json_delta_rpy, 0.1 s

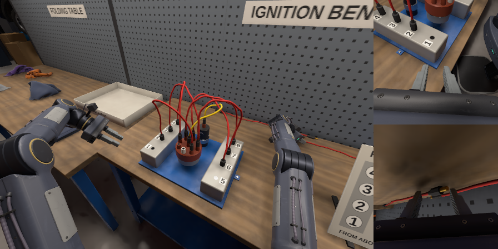R 695 -607 868, 19 -79 -58, 97 23 0, 55. L 536 295 990, -4 -77 -64, -100 5 0, 28. Base. Camera 61 1 1433, 80 1 -60, 1 -100 0

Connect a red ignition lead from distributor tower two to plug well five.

{}
